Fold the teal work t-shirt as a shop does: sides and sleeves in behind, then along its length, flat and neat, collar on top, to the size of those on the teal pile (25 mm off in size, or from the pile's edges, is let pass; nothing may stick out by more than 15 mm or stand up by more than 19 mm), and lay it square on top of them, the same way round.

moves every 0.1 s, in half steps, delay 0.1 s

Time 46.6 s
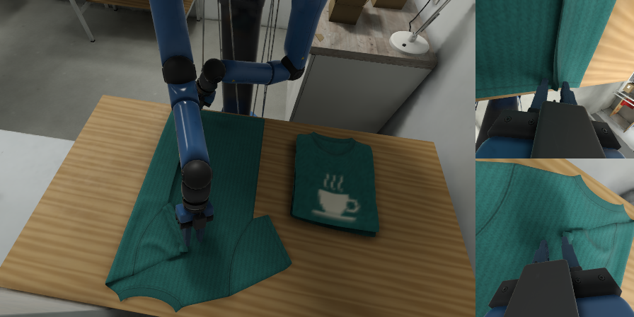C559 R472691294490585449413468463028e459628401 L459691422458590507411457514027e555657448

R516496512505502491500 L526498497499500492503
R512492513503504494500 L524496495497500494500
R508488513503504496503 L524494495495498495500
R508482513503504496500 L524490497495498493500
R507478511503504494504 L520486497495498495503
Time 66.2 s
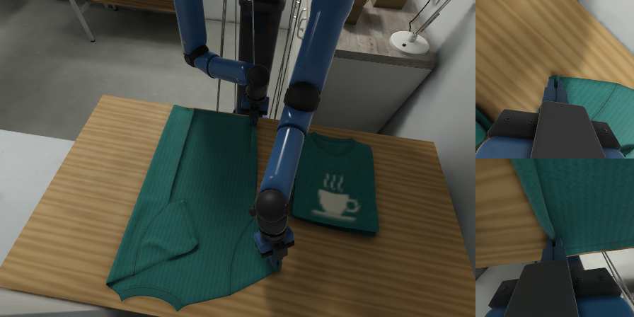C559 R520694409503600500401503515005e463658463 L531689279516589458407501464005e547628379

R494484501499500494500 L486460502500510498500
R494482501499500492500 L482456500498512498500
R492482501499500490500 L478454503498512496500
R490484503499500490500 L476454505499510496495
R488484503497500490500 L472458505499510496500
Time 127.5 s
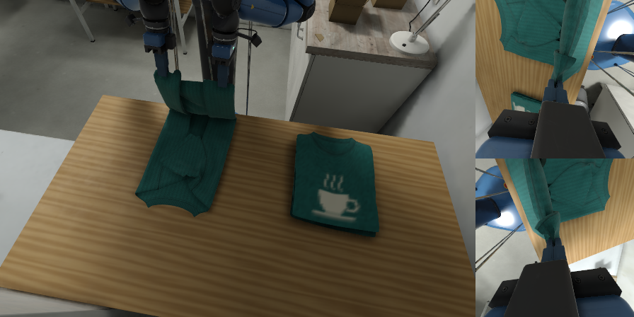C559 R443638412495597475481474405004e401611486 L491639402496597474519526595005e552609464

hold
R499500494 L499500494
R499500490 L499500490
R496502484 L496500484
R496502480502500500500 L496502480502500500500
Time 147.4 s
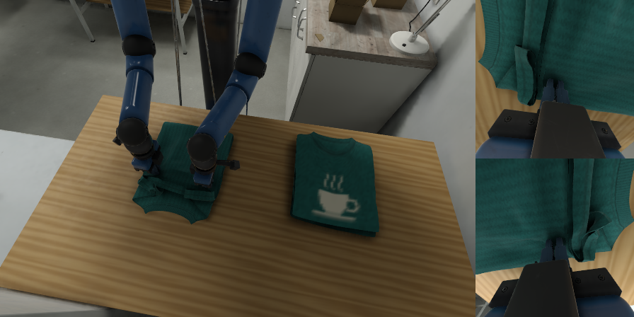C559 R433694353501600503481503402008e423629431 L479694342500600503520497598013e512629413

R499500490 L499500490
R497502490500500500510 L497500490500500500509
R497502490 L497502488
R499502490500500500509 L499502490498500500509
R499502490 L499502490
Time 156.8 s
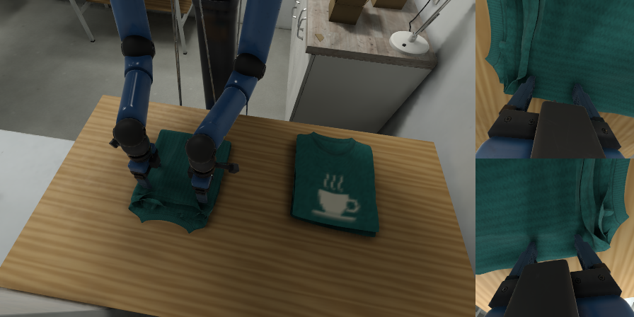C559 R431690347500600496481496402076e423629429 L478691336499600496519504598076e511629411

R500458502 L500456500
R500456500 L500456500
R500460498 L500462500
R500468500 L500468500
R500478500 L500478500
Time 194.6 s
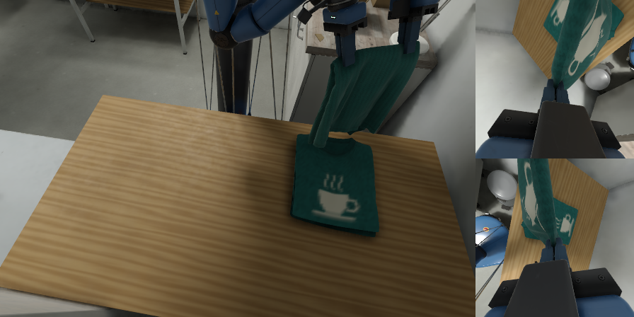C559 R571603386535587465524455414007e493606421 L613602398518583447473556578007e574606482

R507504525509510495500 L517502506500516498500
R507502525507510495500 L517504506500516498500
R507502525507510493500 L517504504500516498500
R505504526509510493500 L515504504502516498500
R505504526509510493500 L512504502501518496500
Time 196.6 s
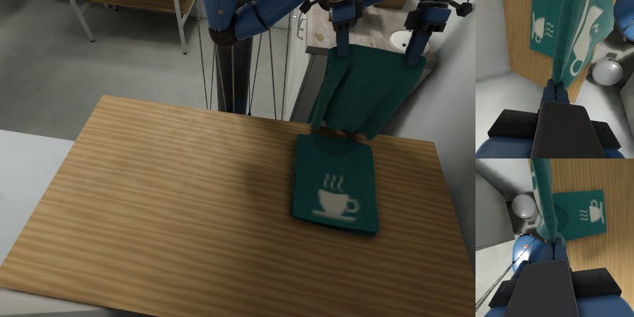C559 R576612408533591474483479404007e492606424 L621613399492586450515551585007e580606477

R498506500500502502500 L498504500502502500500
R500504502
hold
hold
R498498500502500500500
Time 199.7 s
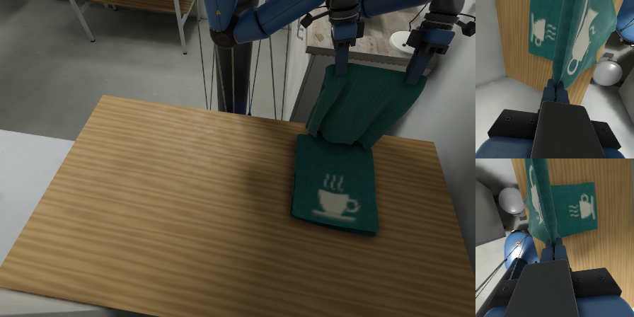C559 R573616393525593471482476405007e493606422 L618616384492590458517543589007e585603467

R493506479501502506500 L495506478504500499500
R495506478499502506500 L496506480504500499500
R495506478499502504500 L496506480504500499500
R495506478499502504500 L496508480504500499500
R496508480501500504500 L495508478504500498500
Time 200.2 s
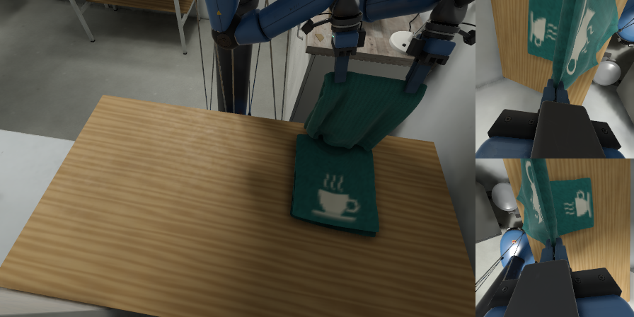C559 R572618387520594471481475405007e494606421 L617618378492592461517539590007e586602462

R496510480501502506500 L495508478506502497500
R495510478499502506500 L495508478
R496508480 L497508480504500499500
R496508482501502504500 L496508482504500499500
R496508484 L496508484504500499500
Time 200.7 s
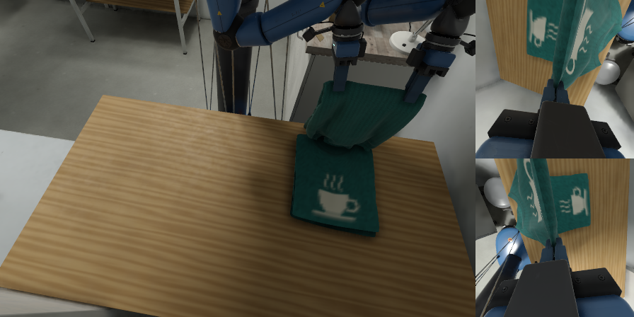C559 R571621381516594471482474405007e496605420 L616621372493594465518535592007e587601457

R496506486499500504500 L496506486
R497506488 L497504490502500500500
R499504490498502502500 L499504492
R499502494 L499504492502500500500
R499502496 L499504494
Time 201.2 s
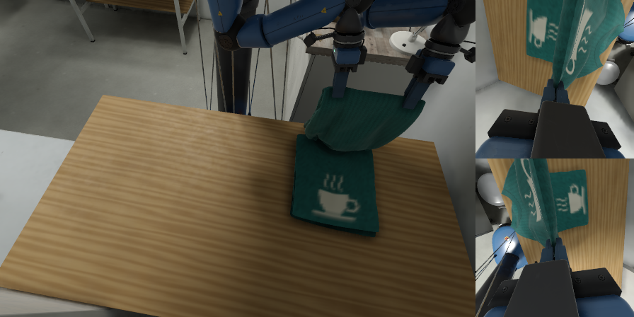C559 R570623378512595470482472406007e497605419 L615623369494594467518533593007e587599454

R498502496
hold
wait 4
L500498502
hold
hold
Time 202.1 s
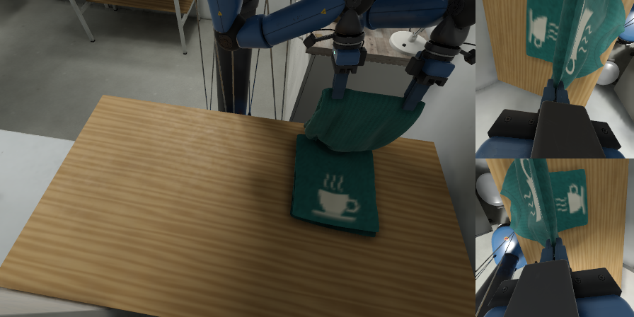C559 R570623377512595470482472406007e497605419 L615623369494594468517533593007e587599454

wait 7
R500500498500500502500 L498498498502500498500
R498500496 L497500494
R497500492500502502500 L497502492502502500500
R495502489498502502500 L497502488
R494504485499502504500 L494502487502500500500
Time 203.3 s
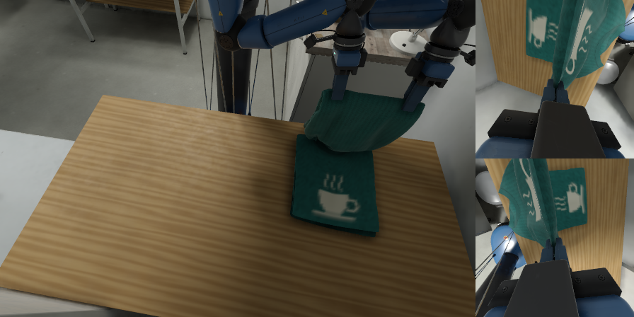C559 R570623376511595470482472406007e497605419 L615623367494595469518532593007e587599453

R494504485499502504500 L492502485
R494502483499500504500 L494504483502500500500
R494504483499500504500 L494504483
R494504483499502504500 L494504483502500500500
R494504483499502504500 L496504482504500499500
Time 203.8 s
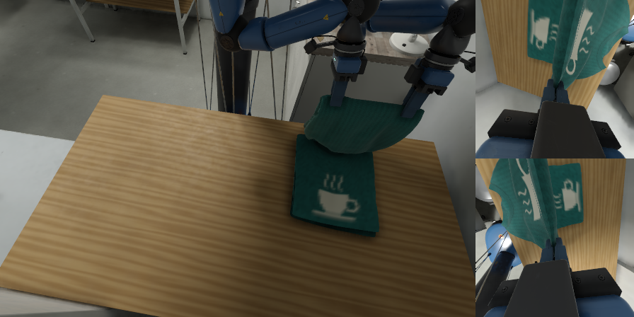C559 R568625371506595469482470406007e498605417 L613624363494595470518531594007e588597449

R496504482499502504500 L496504482
R496504480499502504500 L494504483
R494504483501502504500 L494506485502500500500
R494504483 L496504482
R496506482501500504500 L496504482
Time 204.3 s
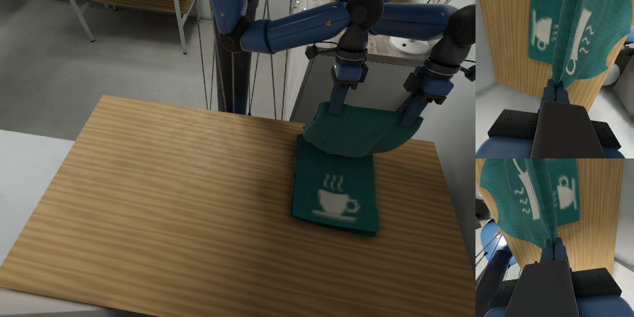C559 R567626366502595469482469407007e500605416 L612626358494596472518528594007e588595445

R496506484 L496504482
R496504486500502502500 L496504486502502498500
R497502488500502502500 L497502488
R497502492 L499502492
R497502494 L499502494
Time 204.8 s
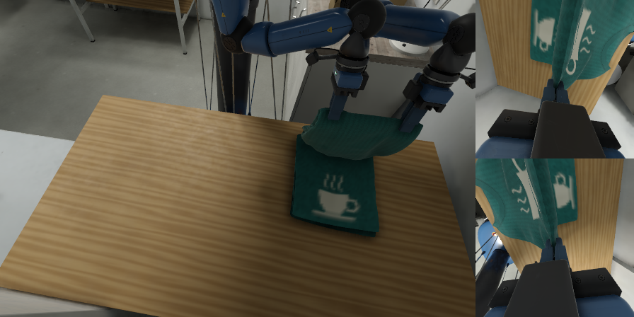C559 R566627362500595469482470406007e501604414 L611627353495596473519528594007e588593442

hold
hold
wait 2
R500498500500500502500
R500498502
hold
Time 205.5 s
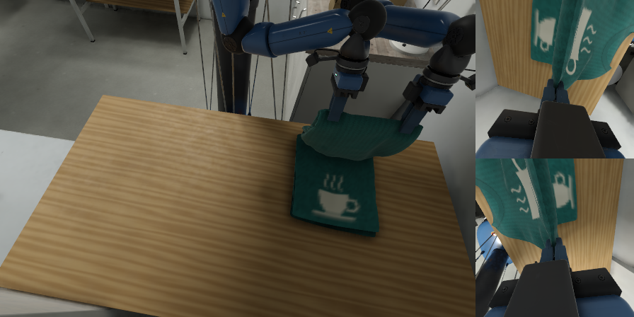C559 R566628361499595469482469406007e501604414 L611628353495596473519528594007e588593441

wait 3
R500498498 L500498498
R499498496 L499498496
R499500492 L499500494502498500500
R498500488 L499500490
R497500488500500502500 L497498488
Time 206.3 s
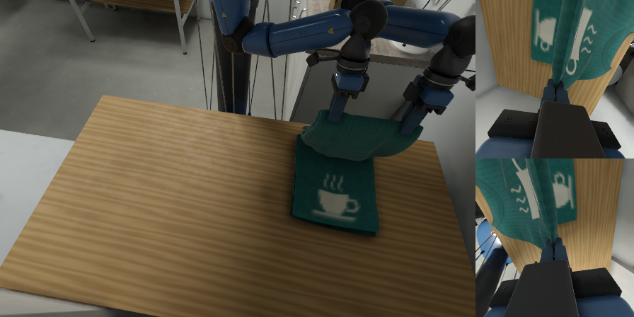C559 R566628361499595469482469406007e502604414 L611628352495596473518527595007e588593440

R497500488 L497498488
R498498486500500502500 L498500488
R498498486502500502500 L498500488502500500500
R498500488 L498498488
R497500488 L498498488
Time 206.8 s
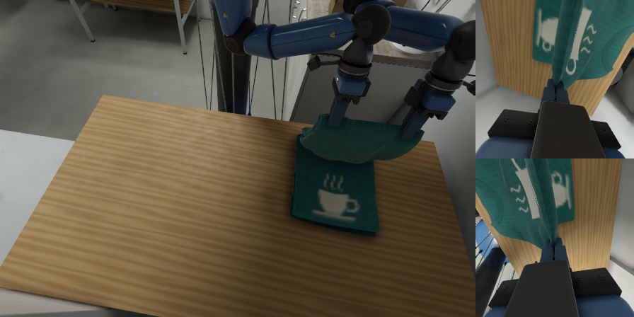C559 R565628357498595470483470406007e503603412 L611628349495596474518526595007e588591437

R497500488500500502500 L497500490
R498500488 L497500492500498500500
R499498492 L499498494
R499498496 L499498496502500500500
R500498498 L500498498
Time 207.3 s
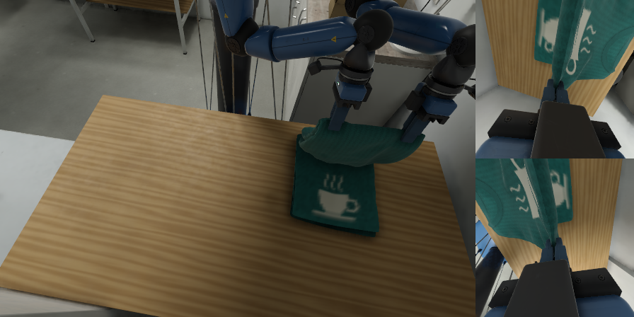C559 R565628354497596471483471406007e504603410 L610628346496597474517526595007e588589435

hold
hold
hold
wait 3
R498500498 L499500496
R497500494502500502500 L499500494
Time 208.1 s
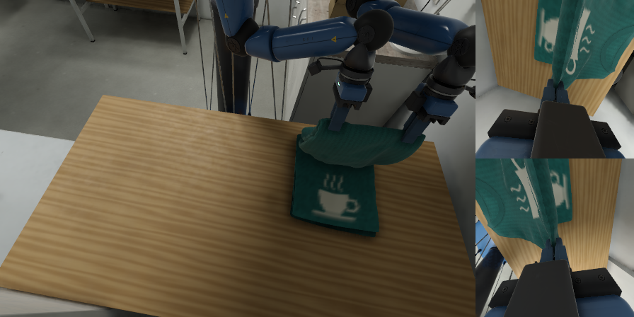C559 R565628353497596471483470406007e505603410 L610628346496597475517526595007e589589435

R499500492 L499498492
R499500490502502500500 L499500490
R498500488502502500500 L496500486502500500500
R496500486502500502500 L496500484
R496502484504500501500 L498500484502502500500
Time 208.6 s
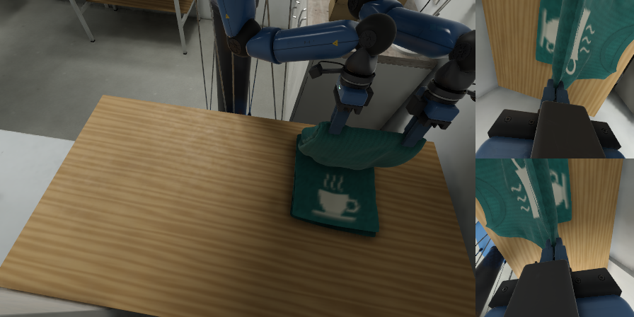C559 R564628351496596473483472405007e506602409 L610628342496597476517525595007e589587432

R498504484 L496504486
R498504486502502500500 L496504486
R497504488 L498504488502500500500
R497506490502500500500 L499506490
R497510490 L499508490
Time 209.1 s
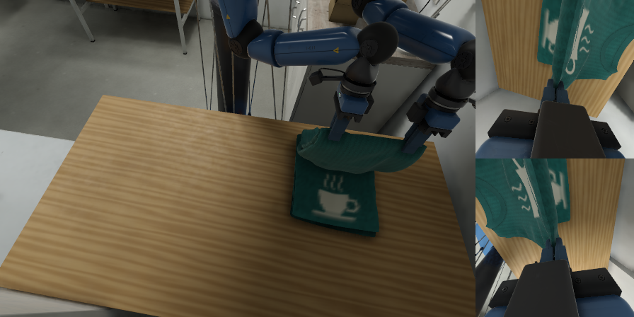C559 R564629347496597475482475405007e507602406 L609629338495597477517523596007e589584428

R499510490502500500500 L498510488
R499512490 L497512488502500498500
R497514490 L497514490
R497516490502502500500 L499516490
R499518490 L499518492
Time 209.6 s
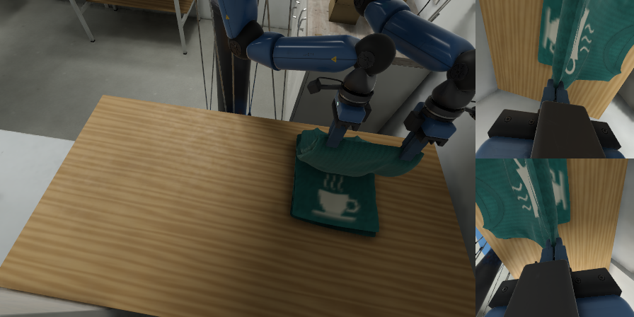C559 R563633344496597477482476404007e507601405 L609633335496597478517522596007e589582425

R499520492502500500500 L497518492502502500500
R499520494 L497520494
R497520494 L499520494502500500500
R498520496502500500500 L499520496
R498520498 L499518496
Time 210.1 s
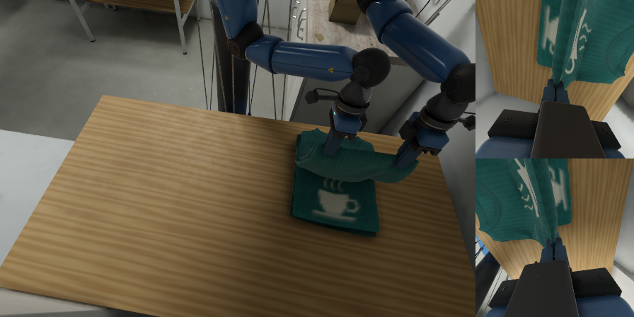C559 R563639342496598478482478404007e506601405 L608639333496598479518521596007e589579423

R500516498 L498518498
R500514500 L498514500
R500512500 L500510500
R500508502502500498500 L500506500
L500502500
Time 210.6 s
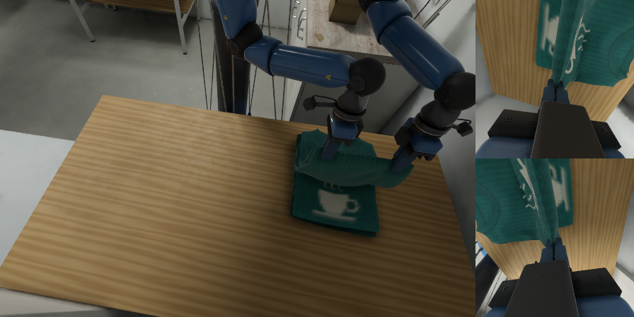C559 R563643341496598479482479404007e506602405 L608643333496598479518521596007e589578422

hold
R498500500
hold
L500500502502500500500
hold
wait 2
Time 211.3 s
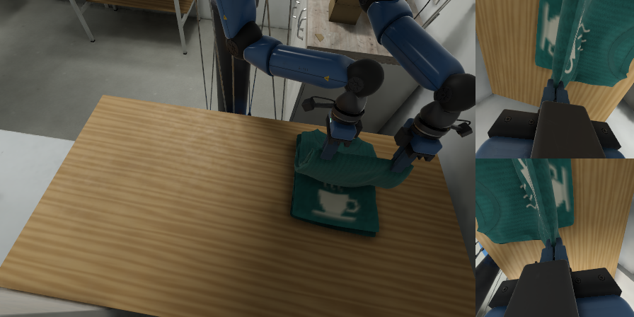C559 R563644341497598480482479404007e505602405 L608644333496598480518521596007e589578421

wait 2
R502498502 L502498504
R506498503 L507498505 B500500498
R511500505500498502500 L509500507500498500500 B500500495
R513500504 L513500510 B500500493
R515498506500498500500 L516498512500496500500 B501500492
R517498508500496498500 L518498516 B501500490
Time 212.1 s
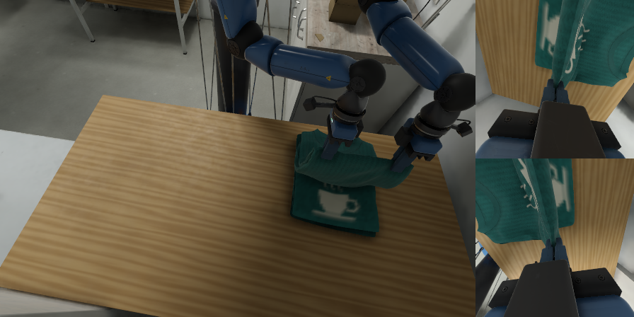C559 R563644342496598480482479404007e506601405 L608644333496598480518521596007e589579422

R521500509500494500500 L522500517502496500500 B501500488
R524500511500494500500 L527500519502494500500 B500500487
R526498513500494500500 L529498523500494500500 B500500486
R528500515500494500500 L532500526500494500500 B501499484
R530498514500494500500 L532498526500494500500 B501499482
